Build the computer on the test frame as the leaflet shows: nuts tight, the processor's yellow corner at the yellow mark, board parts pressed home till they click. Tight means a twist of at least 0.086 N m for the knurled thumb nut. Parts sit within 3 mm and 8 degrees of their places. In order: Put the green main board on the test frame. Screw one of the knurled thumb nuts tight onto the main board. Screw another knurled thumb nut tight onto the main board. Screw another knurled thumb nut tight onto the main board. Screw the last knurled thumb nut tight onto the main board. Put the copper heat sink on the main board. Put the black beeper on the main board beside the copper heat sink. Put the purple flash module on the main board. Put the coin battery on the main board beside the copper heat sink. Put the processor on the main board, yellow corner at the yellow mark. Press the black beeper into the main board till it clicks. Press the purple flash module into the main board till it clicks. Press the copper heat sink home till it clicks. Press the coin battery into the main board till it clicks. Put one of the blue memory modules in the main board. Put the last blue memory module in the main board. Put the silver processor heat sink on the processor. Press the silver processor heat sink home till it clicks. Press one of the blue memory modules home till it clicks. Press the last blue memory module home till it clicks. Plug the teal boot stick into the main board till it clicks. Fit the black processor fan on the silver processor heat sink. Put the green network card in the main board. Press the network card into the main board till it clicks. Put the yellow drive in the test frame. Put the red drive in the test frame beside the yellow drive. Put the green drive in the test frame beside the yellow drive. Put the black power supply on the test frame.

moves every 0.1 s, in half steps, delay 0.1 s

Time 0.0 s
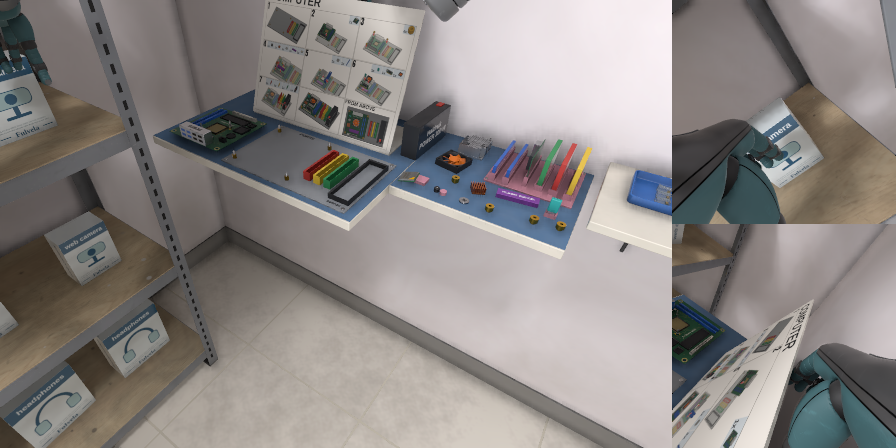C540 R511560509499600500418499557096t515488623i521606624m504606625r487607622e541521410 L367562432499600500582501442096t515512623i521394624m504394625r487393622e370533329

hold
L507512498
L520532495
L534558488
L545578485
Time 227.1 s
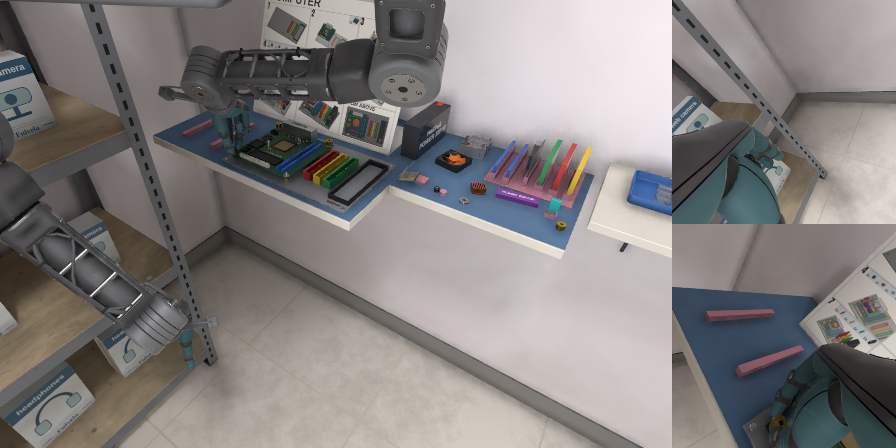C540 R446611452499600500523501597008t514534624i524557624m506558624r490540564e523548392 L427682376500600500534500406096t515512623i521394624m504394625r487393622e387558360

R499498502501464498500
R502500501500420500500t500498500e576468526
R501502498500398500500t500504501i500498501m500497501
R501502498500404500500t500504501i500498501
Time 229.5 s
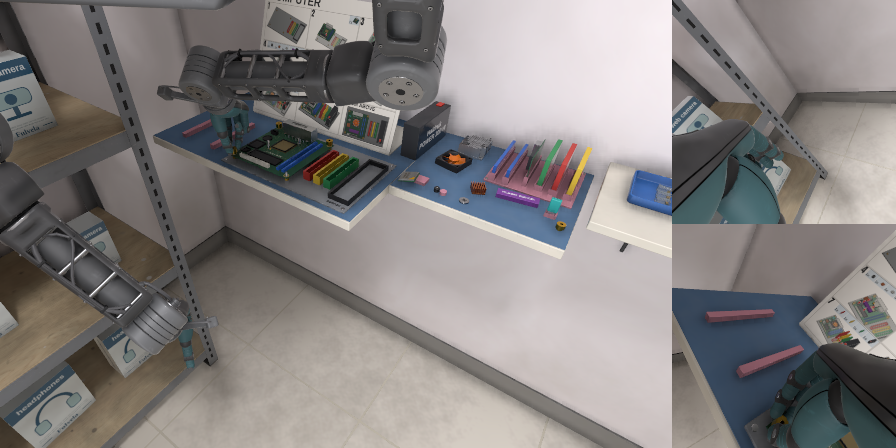C540 R445611452499600500524501597008t516535624i523557625m506559625r490540564e523548392 L427682376499600500534500406096t515512623i521394624m504394625r487393622e387558360

R502500501501462498500t500494500i500505500m500504500
R502502501500418500500t500496500r500500501e576472526
R498502499500396500500t499505500i501496500m500495500r500500501
R499500498500404500500t499511498i500496500m500496499
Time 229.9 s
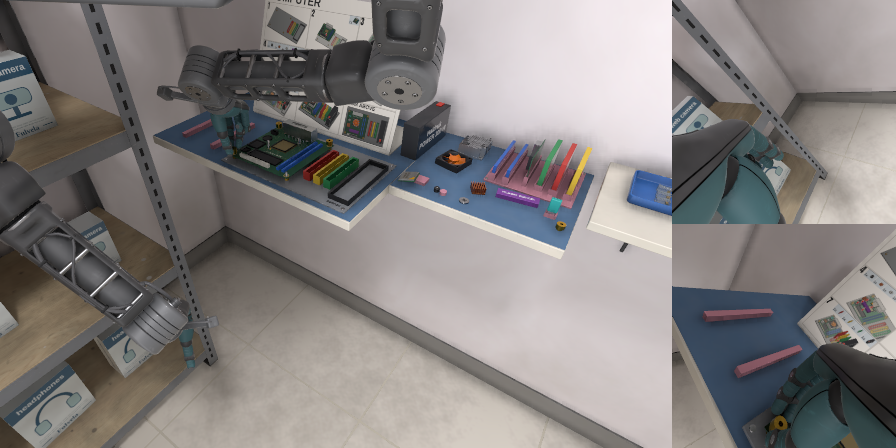C540 R446611452500600500492500600018t516530625i523562625m506563625r490540565e534543397 L427682376500600500534500406096t515512623i521394624m504394625r487393622e387559360

R499498496499428502500t499506500i500497500m500495500e550458532
R498498499499482502500t500508497i499498499m500497498
R499498502499536502500t501517494i499493497m499491496r500500497
R498500501499582502500t501524490i498490496m499490495e443544464
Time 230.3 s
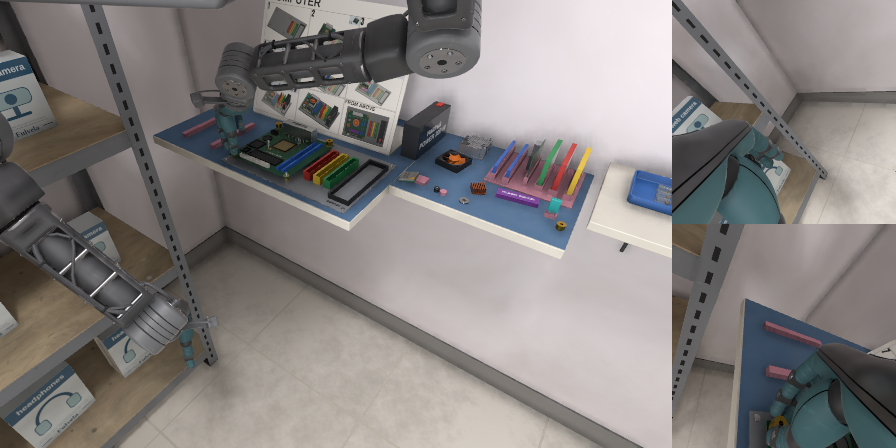C540 R446611452500600500460500592009t517534625i523558625m507559625r490540566e538541398 L427682376500600500534500406096t515512623i521394624m504394625r487393622e387558360

R499498502500602500500t501520492i499493497m499491496r500500497
R499496502500596500500t502521491i498492497m500490495r500500497
R501496502501576498500t503524490i498490496m500489494e428522483
R501496502501544498500t503524490m499488494r500500497
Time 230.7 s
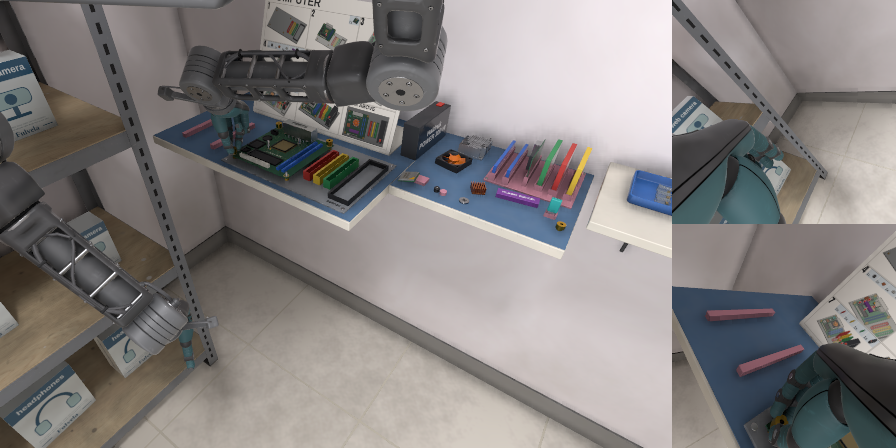C540 R446611451499600499523501597006t515537624i523557625m506558625r490540561e522549392 L427682376500600500534500406096t515512623i521394624m504394625r487393622e387558360

Rt503524489r500501497
hold
hold
R501496502502494501500t502518493i499492497m501492496r500500499
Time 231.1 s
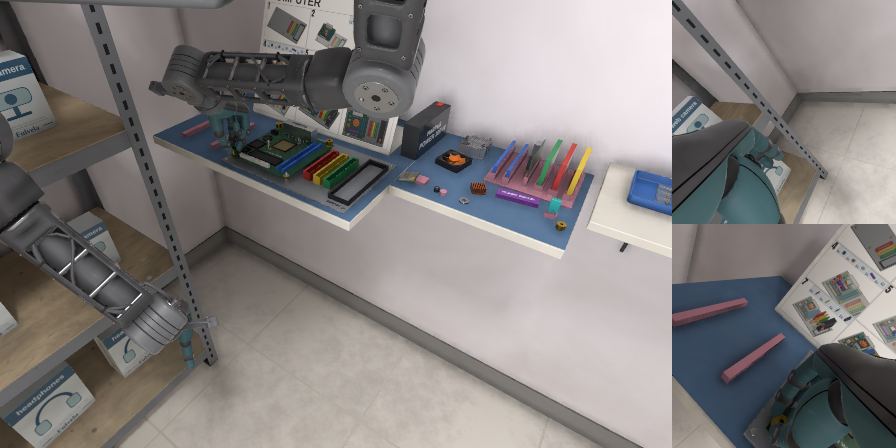C540 R445611452500600499536501593005t516537624i523557625m505557624r490541558e520549392 L427682376500600500534500406096t515512623i521394624m504394625r487393622e387558360

R501498502502488501500t500506498i499497499m501497499
R501498502500472500500t500499500i500501500m500501500r500500501
R499498504500450500500t499497500i500503500m499504500
R499500502500420500500t499497500i500504500m499505500e574472526
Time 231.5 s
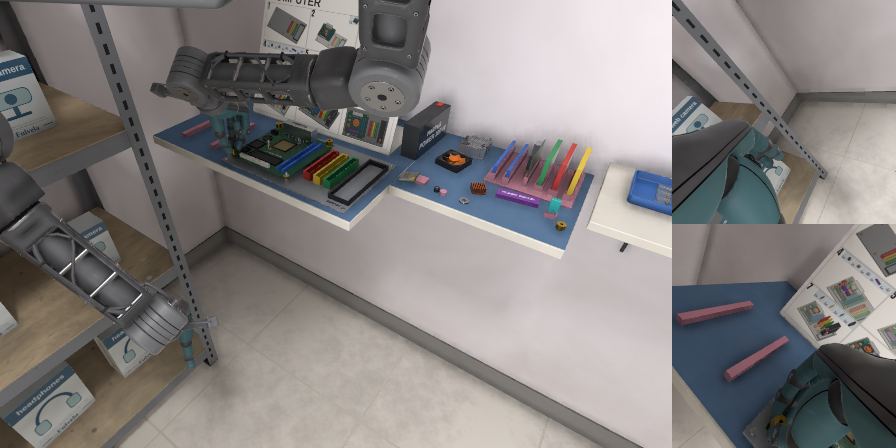C540 R446611452500600500522500597009t516534624i523558625m505558625r490541558e526548393 L427682376500600500534500406096t515512623i521394624m504394625r487393622e387558360

R498500499500400500500t499505499i500499500m501499500r500499507
R501500498500406500500t501516496i499493499m501492498r500499505
R501500498499430502500t502527490i498488496m501487495r500500501e550458532
R502500501499484502500t502528488i498489496m500487494r500500497
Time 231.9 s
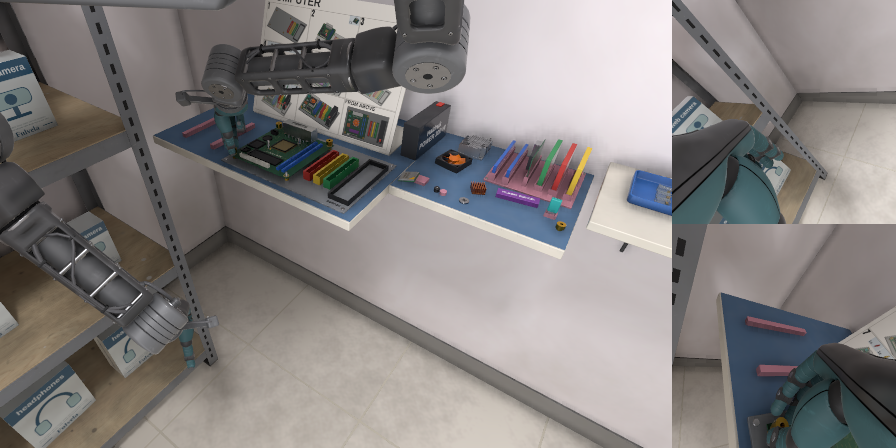C540 R445611451501600500461500592007t517536624i523556624m506559625r490540564e540539399 L427682376500600500534500406096t515512623i521394624m504394625r487393622e387559360

R499500504499538502500t500526488
R499500504500582500500m499487494r500500497e443544466
R503498505498602499500t497517493i499494498m500489495
R503498503500596500500t498505498i500498499m500496498r500501500
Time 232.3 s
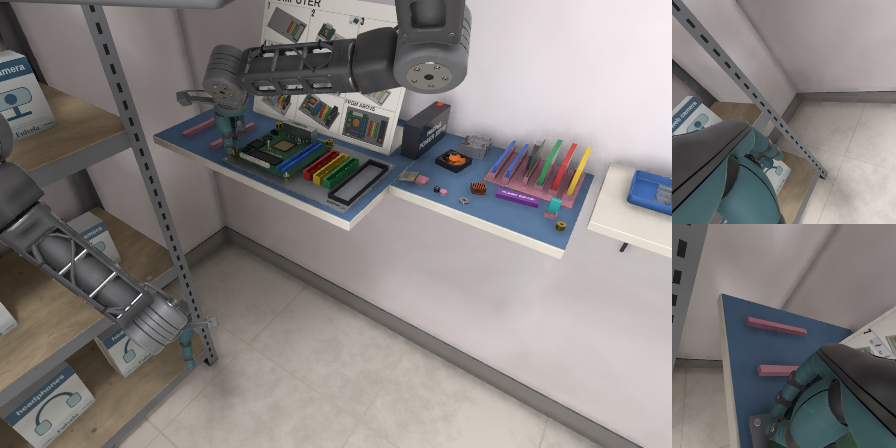C540 R445611452499600500491500600000t521542622i523554624m505558625r490541560e530546394 L427682376500600500534500406096t515512623i521394624m504394625r487393622e387559360

R506502500501570498500t499495501i500503500m501502500r500500502
R505504497501516498500t499493501i500505500m500504500e484502498
R502506499501462498500t499493501i500505500m500505500
R502506499501418498500
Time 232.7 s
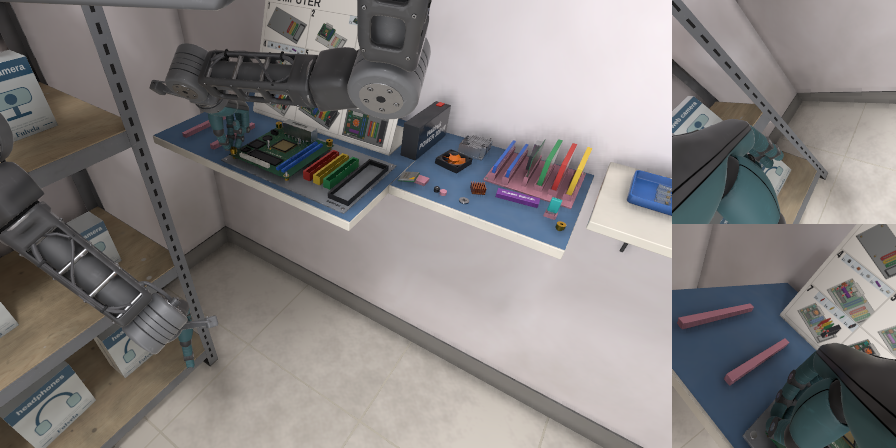C540 R445611452499600500524500597004t522539622i523556623m506560625r490541561e525548393 L426682376499600500534500406096t515512623i521394624m504394625r487393622e387558360

R501504496500398500500t493494502i501502502m500496501r500500505e588458536
R501500498500404500500t493496502i501501502m500496501
R500498500499428502500m500496500
R497500497499480502500t498501500i500501500m500499499r500500501
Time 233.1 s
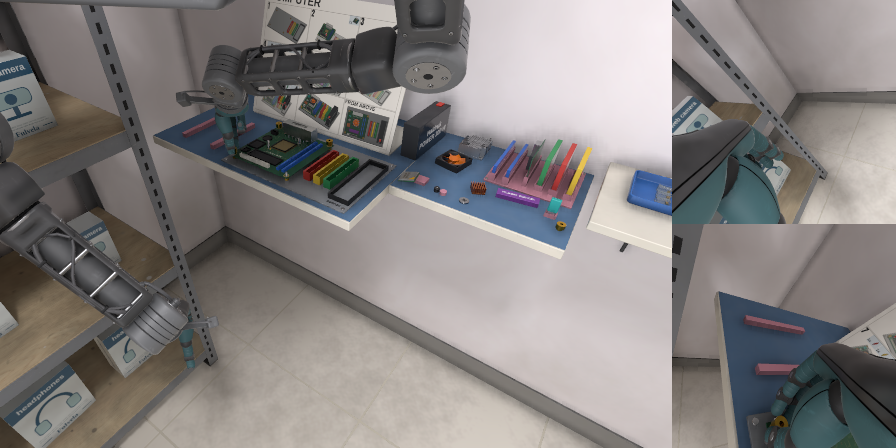C540 R446611452501600501461500592013t516531624i524559625m506559626r490541565e539540399 L427682376500600500534500406096t515512623i521394624m504394625r487393622e387559360

R499500498499536502500t500512497i499496499m500495498r500500499
R497500497498580499500t502523492i498490497m499490496r500500497e442542468
R498498501500602500500t503526490i498488496m499488495
R498496501500596500500t502517493i499493497m500493496r500500499
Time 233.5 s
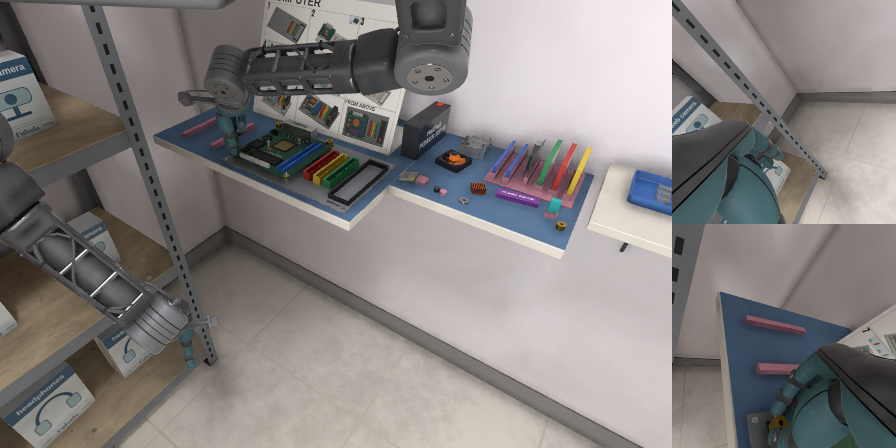C540 R446612452500600499491501600007t514536624i523557625m506557625r490541564e530546394 L427682376500600500534500406096t515512623i521394624m504394625r487393622e386559360

R499496502500570500500t502504498i500502499m501501499r500500502e432520482
R499496502501516498500t501495501i500506501m501506501
R499498504502462499500t501493501i500506501m500506501r500500502
R499498502502418501500t501493501i500506501m500506500e576472526
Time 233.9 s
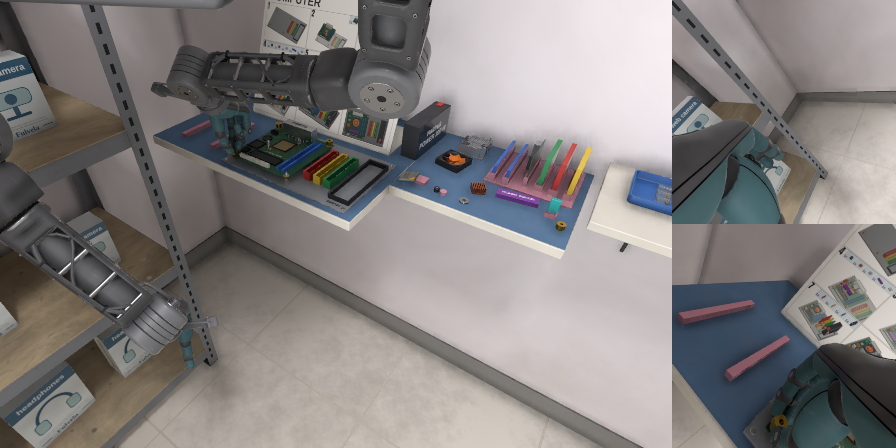C540 R446611452500600500523500597012t515533624i523561625m506561625r490541565e525548392 L427682376500600500534500406096t515512623i521394624m504394625r487393622e387558360

R500502500500398500500t501504500i500496500m500496500
R501500498500404500500t500505500i500495500m500495500
R499500498499430502500e550458532
R498500499499484502500t500504499i500499499m500499499
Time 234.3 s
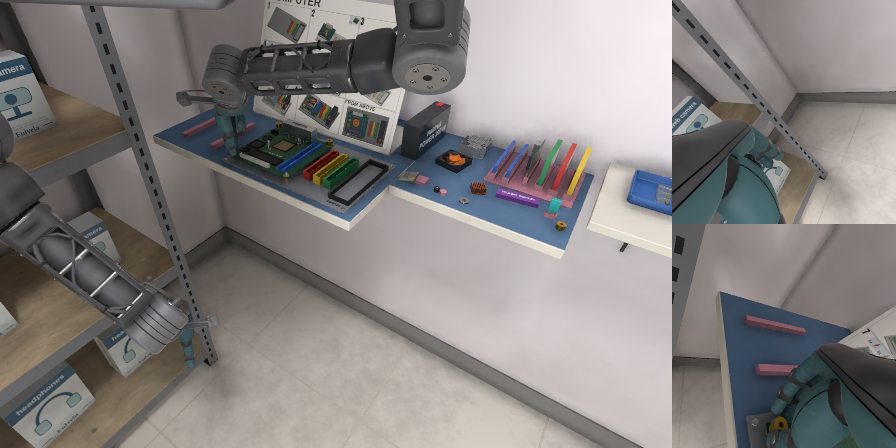C540 R446611452501600500460500592012t515533625i523559625m506560626r490541566e539540399 L427682376500600500534500406096t515512623i521394624m504394625r487393622e387558360

R499500502499538502500t501514496i499495498m500494497r500500498
R498500499499580502500t502521492i499492497m499492496r500500497e443544464
R499498502500602500500t502517494i499494498m499494497
R499496502500596500500t501510496i499498499m500497498r500500499
